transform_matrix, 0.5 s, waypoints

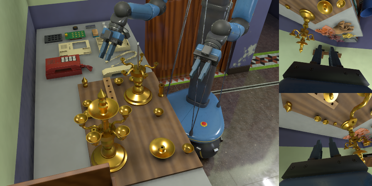R 676 -215 268, 66 0 -75, 0 100 0, 26. L 643 215 325, 86 0 -50, 0 100 0, 26. Base. Camera 1438 486 955, -62 -42 -66, -56 83 0
right matrix: -0.754 0.001 0.657 0.676 0.002 1.000 0.001 -0.215 -0.657 0.003 -0.754 0.268; gripper: 0.026
left matrix: -0.502 -0.003 0.865 0.643 0.000 1.000 0.003 0.215 -0.865 0.001 -0.502 0.325; gripper: 0.026
base: 0.000 0.000 0.000

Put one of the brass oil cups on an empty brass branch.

right matrix: -0.755 -0.001 0.656 0.675 0.000 1.000 0.002 -0.216 -0.656 0.002 -0.755 0.268
left matrix: -0.502 -0.003 0.865 0.643 0.000 1.000 0.004 0.215 -0.865 0.002 -0.502 0.325
base: 0.012 0.014 -0.052
